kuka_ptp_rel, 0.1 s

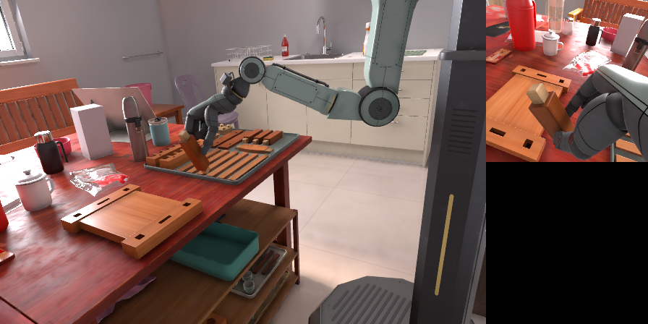R joints -35 -1 117 5 -71 34, 464 350 174, -9 46 -88, 98 19 0, 14, tips 19 34 148, 21 80 150, 8 54 76, -14 51 68. Torso joints 686. Base. Camera -255 902 469, 66 -66 -36, -73 -68 -9

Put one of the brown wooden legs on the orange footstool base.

PTP_REL {A1 -2.10, A2 0.75, A3 -2.32, A4 0.15, A5 2.66, A6 2.76}
GRIP(0.0)
